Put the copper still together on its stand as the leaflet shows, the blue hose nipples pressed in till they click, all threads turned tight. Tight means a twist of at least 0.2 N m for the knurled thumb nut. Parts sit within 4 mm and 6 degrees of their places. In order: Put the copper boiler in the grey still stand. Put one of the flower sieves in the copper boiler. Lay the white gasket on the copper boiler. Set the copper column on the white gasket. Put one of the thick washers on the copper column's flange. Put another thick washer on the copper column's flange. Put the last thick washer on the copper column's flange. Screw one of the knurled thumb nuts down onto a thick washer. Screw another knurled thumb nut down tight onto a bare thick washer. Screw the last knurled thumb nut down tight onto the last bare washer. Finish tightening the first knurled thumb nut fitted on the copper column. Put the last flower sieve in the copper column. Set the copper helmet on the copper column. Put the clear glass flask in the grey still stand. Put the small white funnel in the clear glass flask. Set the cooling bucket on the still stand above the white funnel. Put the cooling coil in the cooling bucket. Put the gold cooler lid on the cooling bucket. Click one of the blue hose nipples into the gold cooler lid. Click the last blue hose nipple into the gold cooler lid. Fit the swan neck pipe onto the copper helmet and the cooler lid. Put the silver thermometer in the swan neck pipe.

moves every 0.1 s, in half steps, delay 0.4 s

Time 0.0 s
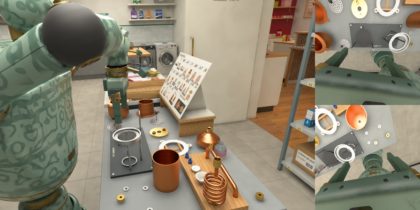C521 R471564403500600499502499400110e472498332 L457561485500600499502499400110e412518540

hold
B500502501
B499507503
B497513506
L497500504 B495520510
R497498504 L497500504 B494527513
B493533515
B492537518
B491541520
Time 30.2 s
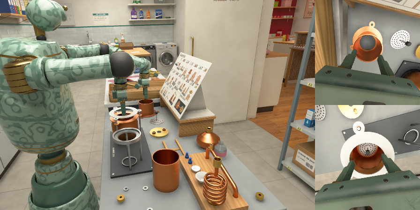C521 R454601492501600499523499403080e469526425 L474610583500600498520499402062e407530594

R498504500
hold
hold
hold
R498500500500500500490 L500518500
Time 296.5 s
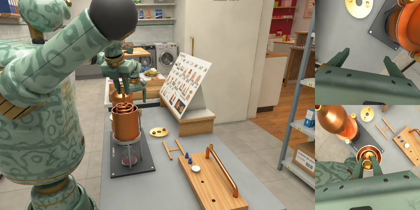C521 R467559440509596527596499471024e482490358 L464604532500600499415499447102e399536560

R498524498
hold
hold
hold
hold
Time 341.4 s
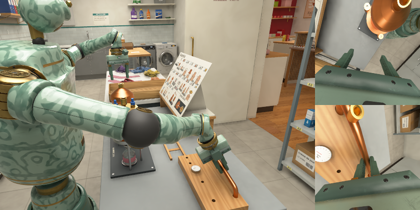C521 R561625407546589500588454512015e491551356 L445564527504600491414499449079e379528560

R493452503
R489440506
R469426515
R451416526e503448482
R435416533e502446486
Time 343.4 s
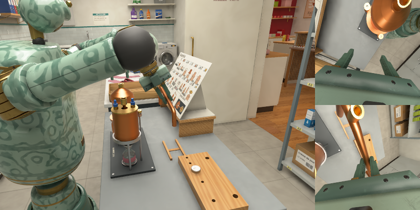C521 R509563435548588501587453512015e490507362 L445564527504600491414499449079e379528560

R406454549
R406458549
R407464547
R413474544
R431484535
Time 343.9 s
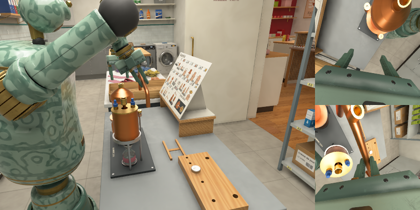C521 R486549447548588500587452512015e481489377 L445564527504600491414499449079e379528560

R451494524
R476498512
hold
R498500500500500500500
hold
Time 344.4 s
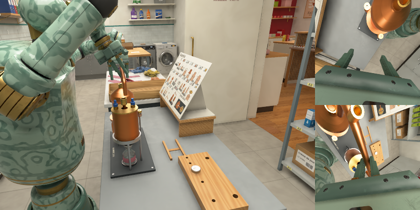C521 R465542458548588500587452512015e466478392 L444564527504600491414499449079e379528560

hold
hold
hold
hold
R500502510500502498500
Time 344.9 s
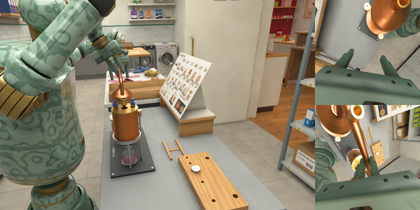C521 R463543459548588500587452512015e464478394 L445564527504600491414499449079e379528560

R501506520
R499510518500502498500e501512520
R499512508
R500512500
R500514498
R498516500
R498518500
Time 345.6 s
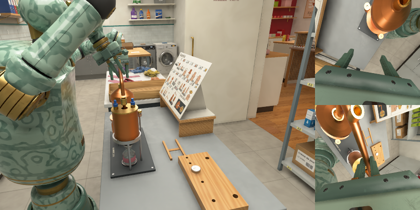C521 R463544462549587499587451511015e464479398 L444564527504600491414499449079e379528560

R500520500
R500518500
R500510500
hold
hold
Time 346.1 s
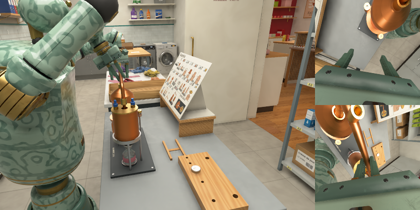C521 R463549462549587500587451511015e465481399 L444564527504600491414499449079e379528560

hold
hold
R500498498500502500521
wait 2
R498500500
R494492499
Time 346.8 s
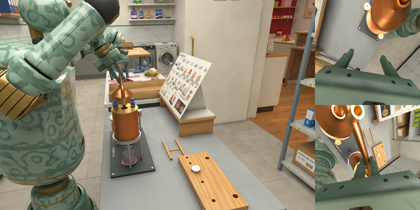C521 R463551462549587500587452511015e466482400 L445564527504600491414499449079e379528560

R488474500
R484452499
R485432495502498500500
R502430488503498505500
R530440477505496509500
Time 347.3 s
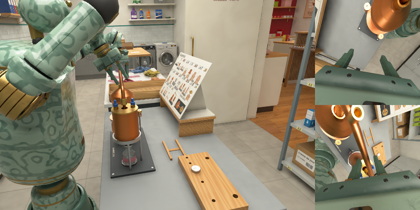C521 R462550462549587499587452511036e465482400 L445564527504600491414499449079e379528560

R559460466508496514503
R579480455511494518500
R588502450511494518504e580558410
R588526450511494518500
R579548455511494516500
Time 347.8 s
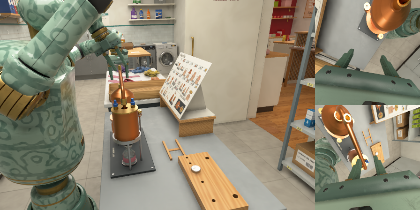C521 R464534459545589503589455511036e464476392 L444564527505599491414499449079e379528560

R570566459510494514500
R563578462508494514505
R561584466508496512500
R558586467508496512503
R556588467508496512500
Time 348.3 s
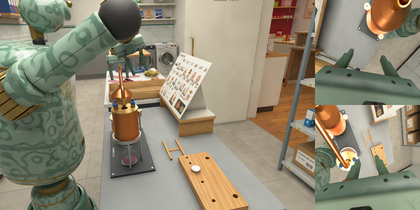C521 R486540447529594515594469513043e483491370 L445564527504599491414499449079e379529560

R554586467508496512503
R554588467508496510500
R554590469508496510500
R554588469508496510500
R554588469508496512500
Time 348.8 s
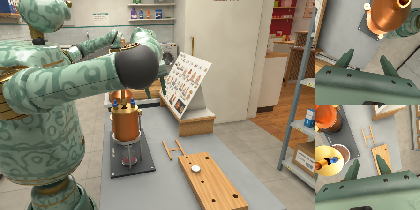C521 R501562438517596523597479515054e492515355 L445564527504600491414499449079e379529560

R554590469508496512500
R552590470510496510503
R552590470511496508500
R552588470508496510500
R552590470508496510500
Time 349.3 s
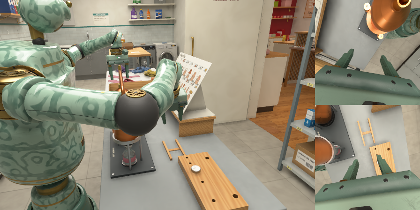C521 R515586430506595530598488518054e491536345 L445564527504600491414499449079e379529560

R549588472508498510500
R547584474509498508500
R541572477507498505500
R529552485505498505500
R517528493
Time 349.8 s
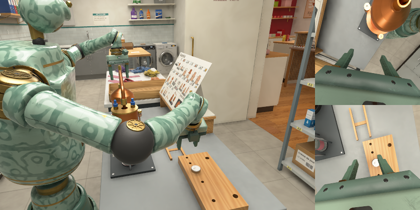C521 R529610422495593537598496522057e488553343 L445564527504600491414499449079e379529560

R509510497
hold
hold
hold
hold
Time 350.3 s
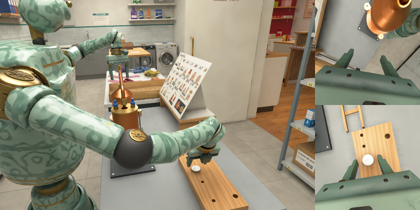C521 R537625417490590542597500523057e487561350 L445564527504600491414499449079e379529560

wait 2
R496512501
R496526501502500500500
R496530501
R498524500
R498516500
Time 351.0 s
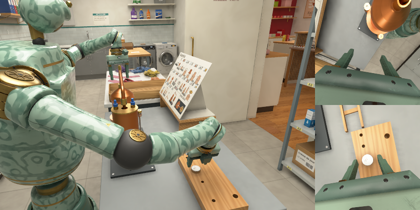C521 R537625417490590541597500523057e487561350 L445564527504600491414499449079e379529560

hold
hold
R500498500500500500460
R500498500500500500460
R500498500500500500460
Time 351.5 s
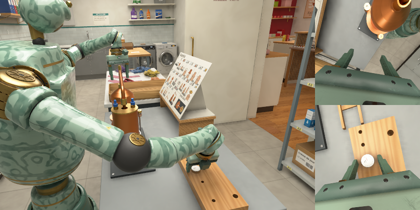C521 R536631417490590542597500523057e486565352 L445564527504600491414499449079e379529560

R498498500500500500490
R498498500500500500490
R500500500500500500490
R500500500
hold
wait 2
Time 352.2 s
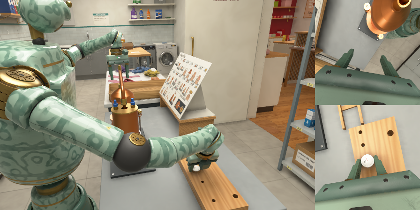C521 R536631417490590542597500523037e486565352 L445564527504600491414499449079e379529560

R500486500
R498472500
R498458502
R493448505
R483428515
R469412525
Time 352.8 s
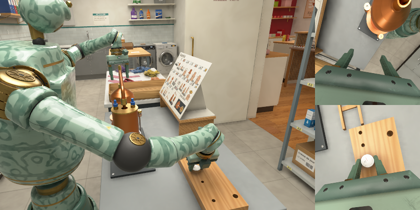C521 R536629417490590542597500523037e486564352 L445564527504600491414499449079e379529560

R458406533e510454479
R448408542
R443410547
R439412548
R441412549
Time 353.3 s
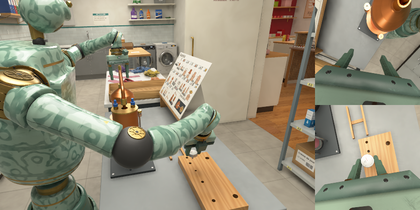C521 R532612421491590542597500523037e487558346 L445564527504600491414499449079e379529560

R441412549
R439412550
R439414550
R439416550
R439418550
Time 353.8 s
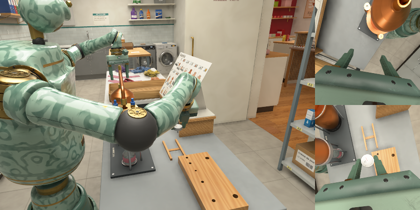C521 R517589433491590542597500522037e490546345 L445564527504600491414499449079e379528560

R439418550
R439418550
R436418552
R434420554
R434422554
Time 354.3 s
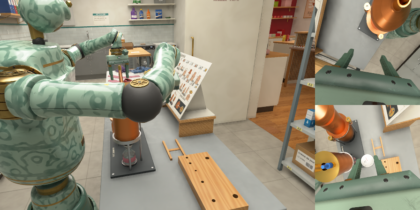C521 R502567446491590542597500522037e493533353 L445564527504600491414499449079e379528560

R434424554
R432424555
R429430557500498500500
R427438560
R422444562
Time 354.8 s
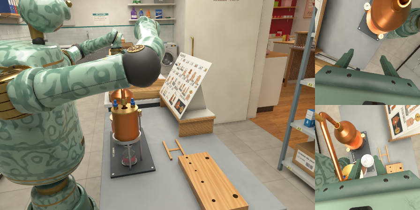C521 R486547460491590542597500522037e493517366 L445564527504600491414499449079e379528560

R422456564
R425468560
R439482548
R458492533
R479498517
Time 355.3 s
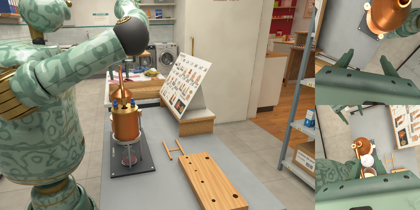C521 R467530476490591541597500523037e486501383 L445564527504600491414499449079e379528560

hold
hold
hold
hold
hold
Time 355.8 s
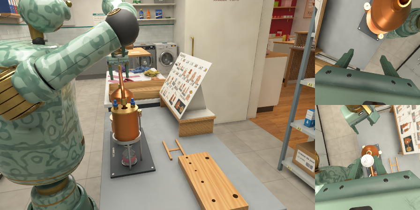C521 R455527486490590542597500523037e479496395 L445564527504600491414499449079e379528560

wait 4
R500498498
hold
hold
hold
R498508498502500500500
R500516498
R502516498
R500514500
R498514500
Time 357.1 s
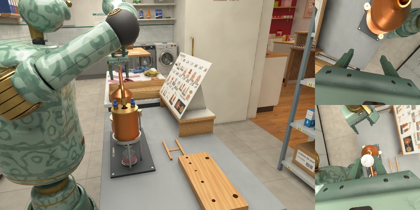C521 R455527485490590542597500523037e479496395 L445564527504600491414499449079e379528560

R498514500
R500514500
R500516500
R500524500
R500530500
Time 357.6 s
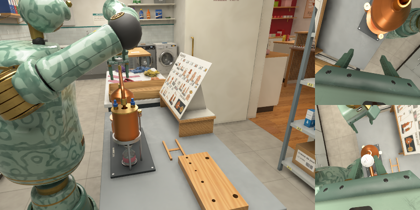C521 R456532485490590543597500523037e480499394 L444564527504600491414499449079e379528560

R502530500
hold
hold
hold
hold
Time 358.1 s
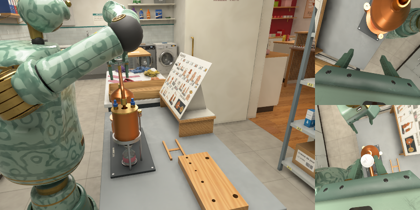C521 R455533485490589545597499523037e481500394 L444564527504600491414499449079e379528560

R502510500
R502498500
R500484500
R498470498
R496468497
R496476499
R498488500
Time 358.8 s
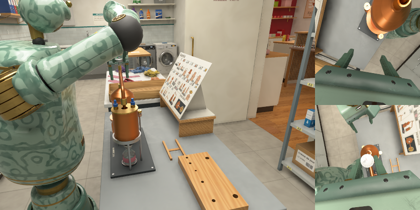C521 R456533485490590543597500523037e481500394 L445564527504600491414499449079e379528560

hold
hold
hold
hold
hold
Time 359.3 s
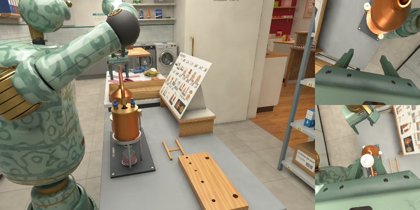C521 R455527485490590543597500523037e479496395 L445564527504600491414499449079e379528560

hold
R500510500502500500500
R500520500506500501500
R500522500
R500516498504500501500
R500514500
R498514500
R498516500
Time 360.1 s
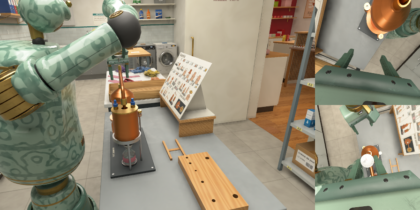C521 R455529485490589544597499523037e480498394 L444564527504600491414499449079e379528560

R500518498
R500520498
R500518498
R498512498
hold
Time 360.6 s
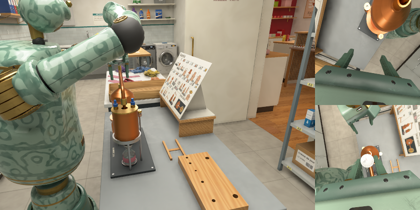C521 R455533486490588546597499523037e482501393 L445564527504600491414499449079e379528560

hold
hold
hold
R500498498500500500515
hold
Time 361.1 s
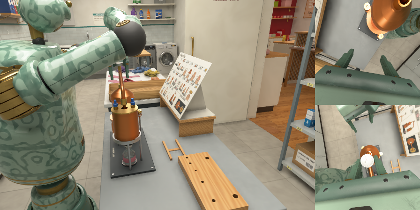C521 R456537485490588546597499523037e483503393 L445564527504600491414499449079e379528560

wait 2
R498488498
R499470496498500500500
R501456484496500499500
R506452466494500499500
R515464440490500498503
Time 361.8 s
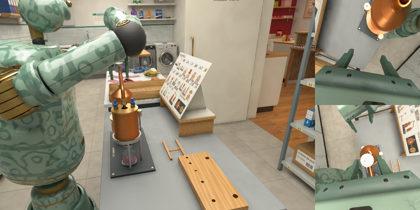C521 R456537485490588546597499523052e483503393 L445564527504600491414499449079e379528560

R520486410486500498500
R525508391483500495511
R526518385481500495500
R526526383478498496518
R526530383478498496500
